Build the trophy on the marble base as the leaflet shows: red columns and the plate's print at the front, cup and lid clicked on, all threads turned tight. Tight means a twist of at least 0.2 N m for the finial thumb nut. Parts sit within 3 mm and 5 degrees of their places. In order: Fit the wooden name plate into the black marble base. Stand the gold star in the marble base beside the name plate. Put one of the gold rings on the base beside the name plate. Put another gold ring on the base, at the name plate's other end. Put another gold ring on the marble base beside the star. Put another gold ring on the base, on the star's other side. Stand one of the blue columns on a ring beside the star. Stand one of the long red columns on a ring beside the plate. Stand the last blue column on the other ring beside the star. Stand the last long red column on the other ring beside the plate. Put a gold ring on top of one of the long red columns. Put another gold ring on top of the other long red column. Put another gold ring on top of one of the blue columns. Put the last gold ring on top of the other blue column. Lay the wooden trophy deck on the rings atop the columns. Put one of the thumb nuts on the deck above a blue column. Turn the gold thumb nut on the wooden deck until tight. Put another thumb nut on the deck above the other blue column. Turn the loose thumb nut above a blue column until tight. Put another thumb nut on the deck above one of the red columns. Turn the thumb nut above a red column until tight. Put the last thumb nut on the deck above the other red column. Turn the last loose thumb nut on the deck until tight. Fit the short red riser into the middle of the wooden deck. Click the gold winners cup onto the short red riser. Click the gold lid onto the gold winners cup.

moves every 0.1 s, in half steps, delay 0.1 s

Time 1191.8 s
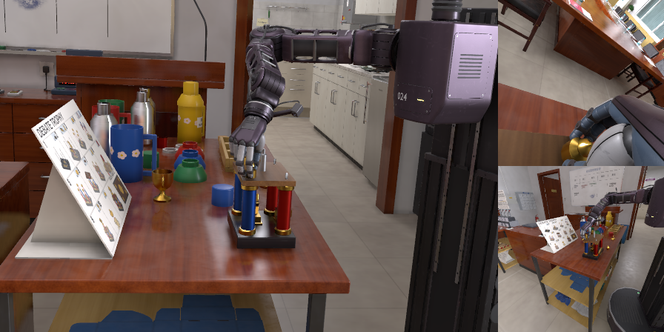C513 R503576565500600501457501410018t513524604i520554604m505554604r492534549l482533545e510513650

R500496498500568502500t499500500i500499500m500499500r500500501l500500501
R502498498500516502500t500498500i500502500m500502500e497494486
R502500500502450500500t501498500i500504500m500504500l500500501
R502500502502410500500e507466544
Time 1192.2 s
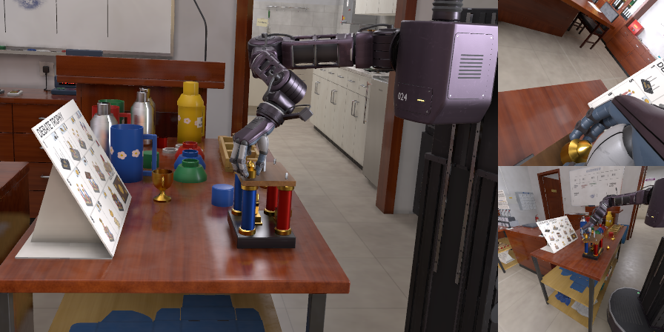C513 R502576565500600499417499445020t512522604i520555605m505554605r492534549l482534545e510517644

R502500502502404500500i500501500
R502498500500408500500t500499500
R502498498500418500500i500500501m500501500r500500502l500500501
R500498498500426500500t500498500i500502501l501499502
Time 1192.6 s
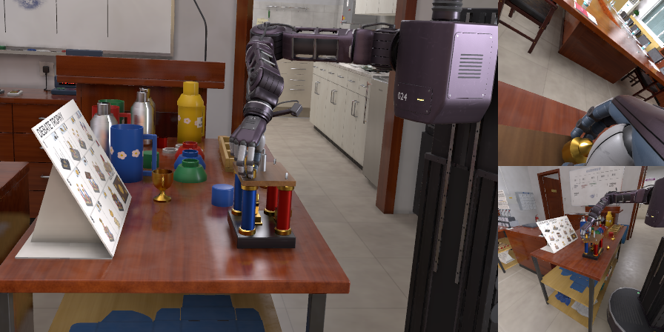C513 R503576565500600501469501405025t513520604i520558604m505558605r492534549l482534545e510510650

R500498498500430500500m501501500l501499503e498522492
R502500498500422500500r500500502e498558488
R504500499500404500500m500501501
R504498499500392498500t500505500i500495500m500496501r500500504l500500502
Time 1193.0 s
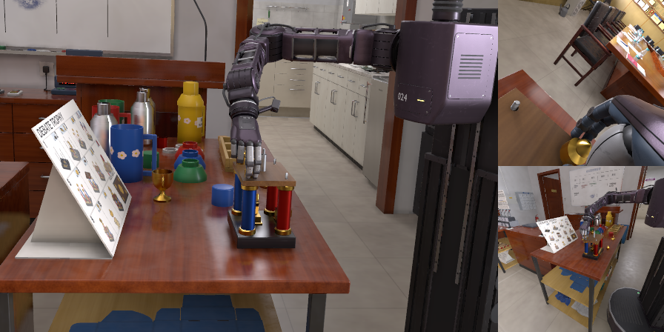C513 R502576565499600501515501401028t513519604i520559605m505559605r492534551l482533547e510513648

R505498497500386498500
R505498497500412500500i500495500m500494500e495506425
R504498499500456500500t500501500i499499500m500499500
Rt499509498i499496499m500497498r500500499
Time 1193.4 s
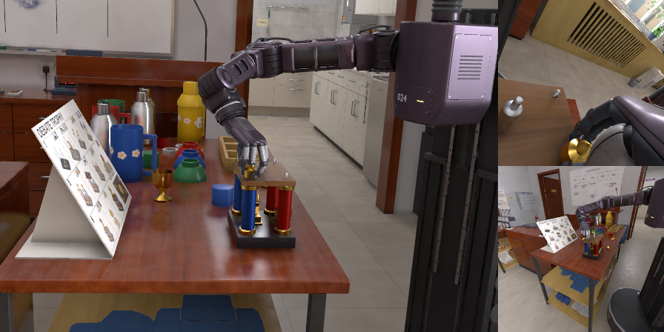C513 R503576565500600500582500443021t514521605i520555605m505555606r492534556l482532550e509520634

Rt500517495i499493498m500494497r500500497l500500498
Rt501518494i499492497m500493496l501500498
R504500497500506502500t500515496i499493498m500493498r500500497
R504500497500542502500l501501498
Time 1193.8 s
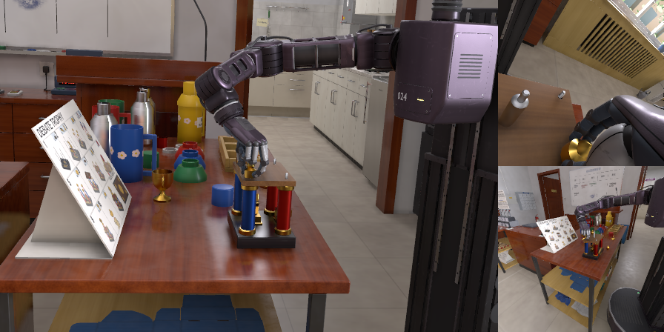C513 R503576565500600500585500447018t514523604i520553605m505554605r492534553l482532548e509519633

R502500498500580502500t500517495i499493498m499493498r500500498e503484567
R500500498500600500500t501519494i499492498m499492497r500500498l500500498
R500500498500604500500t502517495i499493498m499493497r500500498l500500498e505456558
R500500498498592500500t502519494i498492497m500492496r500500498
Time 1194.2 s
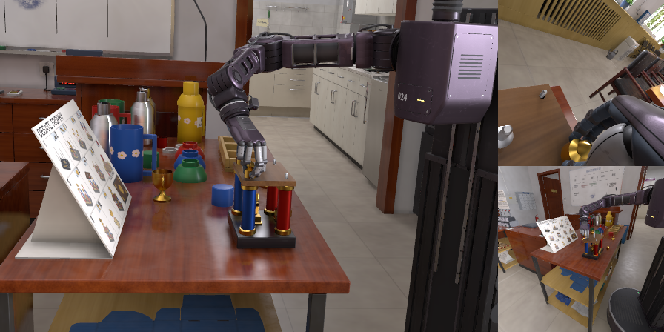C513 R503576565499600501551501414018t513523604i520553605m505554605r492534551l483533546e509516643

R500500498498578500500t502521493i498491497m500491496r500500498l500501498
R502500498500570498500r500501498e503474514
R502500500500572498500
R500500500500578500500l500501499
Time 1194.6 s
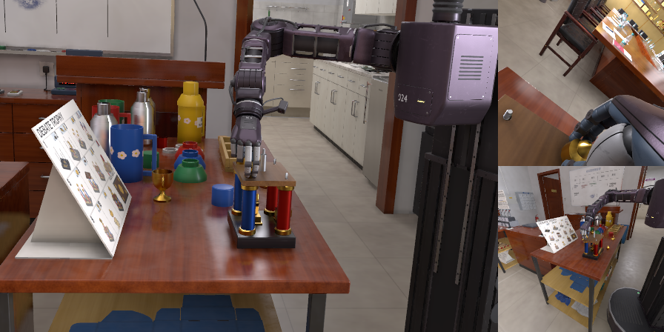C513 R503576565499600501500501400017t513523604i520553605m505554605r492534549l482534544e510507649

R500500498500586502500
R500500498498594502500t503519493r499501499e498560482
R498498500498592500500t502512497i499494498m500494498e496544468
R498498500498572500500t500502500i500499500m500499500r500500501
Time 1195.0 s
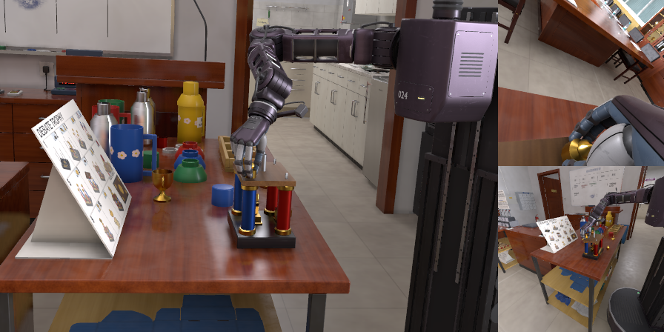C513 R503576565500600501445501417017t513524604i520553605m505554605r492535548l482535543e510515648

R500500498500530502500t499498500i500501500m500502500r501499501e495488474
R502500500502462500500t499497500i500504500m500504500
R502500500502414500500t500497500i500505500m500505500
R502500500500402500500m500503500
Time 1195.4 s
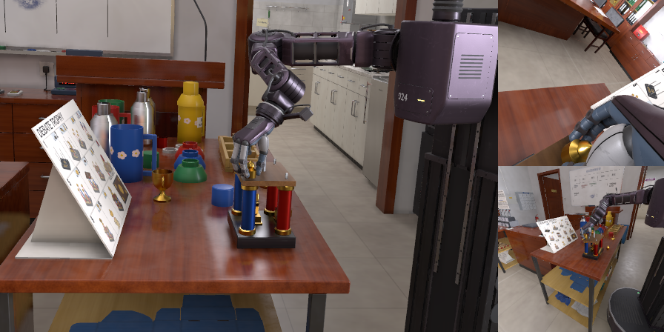C513 R503576565500600500424500435022t513521605i520555605m505556605r492534548l482535543e510514645

R504498499500408500500i500503500r500500501l500499502
R504498497500416500500r499500503l501498503
R499496496498424500500m500501500r499499503l500499504
R499496496498430500500r499501504e499516494
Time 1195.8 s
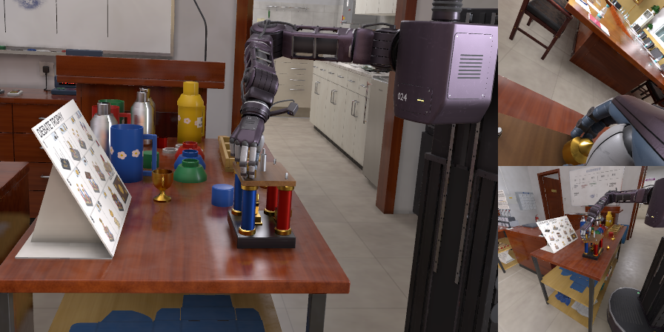C513 R503576565500600502473501404028t513519605i520559605m505559605r492534549l482534544e510508649

R502498498500424500500r500500503l500500502e498556492
R502500500500408498500r500501503
R504500499500396498500t500506500i500495500m500495500r500499503l500499503
R505498497498388500500
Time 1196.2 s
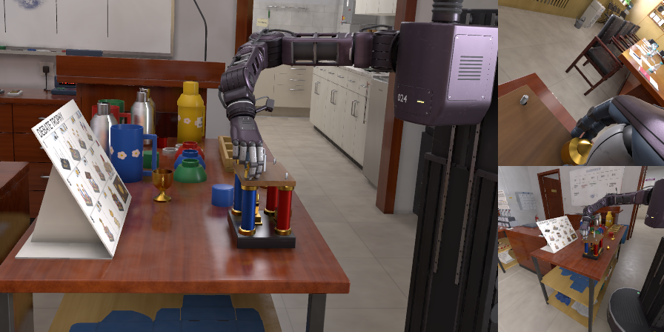C513 R502576565499600501528502404029t513518605i520560605m505560605r492534553l482533548e510516646

R505498497498404500500t500506500i500495500m500495500e495512422
R504498497500446500500t500503499i499500500m500500499
R504498499502498500500t500510497i499497499m500498499r500500499l501501499
R502500500502552502500t501518494i499493497m500494497r500500497l501500498
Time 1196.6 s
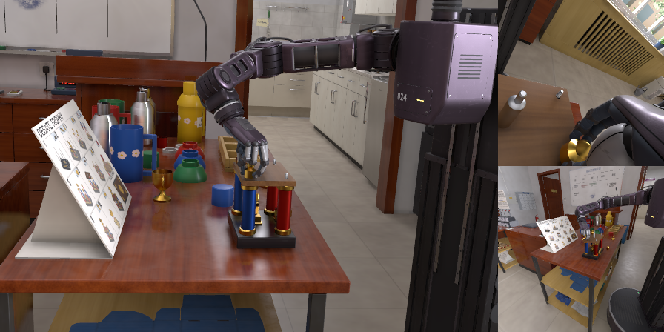C513 R503576565500600499585499447021t513521605i520555605m505555605r492533556l482532550e509520633

R502500500502590502500t502522492i499491497m499492497l501500498e504482571
R502498500500604502500t503520493r500500497l501500498
R504498497498600502500t504520493i498490497l501500498
R504498497498586500500t504519494m500492498r500500498l500500498e503454536
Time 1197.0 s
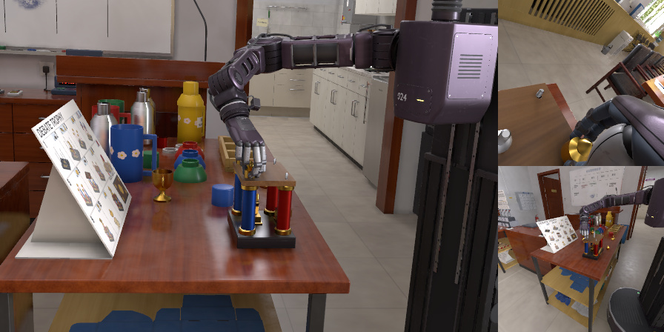C513 R502576565500600501546501411017t511524604i520555605m505554604r492533553l483533548e510517645

R504498497498574500500r500500498l500500498
R504498497500570500500t504520493r500500498l500500498
R504498497500570500500
R504498497498572500500m500493497r500501498l500501498
